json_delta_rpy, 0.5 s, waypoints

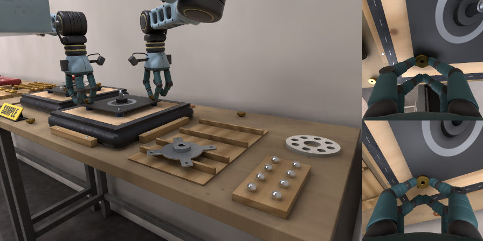R 442 -103 87, 1 0 -100, 32 95 0, 18, tips 19 -16 130, 19 18 130, -19 5 126, -19 -6 126. L 262 48 86, -1 -1 -100, -8 -100 1, 18, tips 19 16 131, 19 -18 131, -19 -5 127, -19 5 128. Base. Camera -182 -669 255, 76 58 -30, 60 -80 -3

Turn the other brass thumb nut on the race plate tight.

{"right": {"position": {"x": -15.4, "y": -12.1, "z": 0.4}, "rotation": {"roll": 0.0, "pitch": 0.1, "yaw": -69.1}, "grip": 0.03, "thumb": {"thumb_x": -0.2, "thumb_y": 19.2, "thumb_z": -8.9}, "index": {"index_x": 0.0, "index_y": -28.2, "index_z": -14.1}, "middle": {"middle_x": 0.0, "middle_y": -14.6, "middle_z": -9.2}, "ring": {"ring_x": 0.0, "ring_y": 14.3, "ring_z": -8.5}}, "left": {"position": {"x": 13.7, "y": 17.5, "z": 0.2}, "rotation": {"roll": 0.1, "pitch": -0.3, "yaw": -67.7}, "grip": 0.02, "thumb": {"thumb_x": -0.1, "thumb_y": -22.1, "thumb_z": -10.4}, "index": {"index_x": 0.0, "index_y": 30.4, "index_z": -15.7}, "middle": {"middle_x": 0.0, "middle_y": 19.2, "middle_z": -12.2}, "ring": {"ring_x": 0.0, "ring_y": -18.9, "ring_z": -11.0}}, "base": {"forward": 0.1, "left": -0.1, "turn_left": 0.0}}
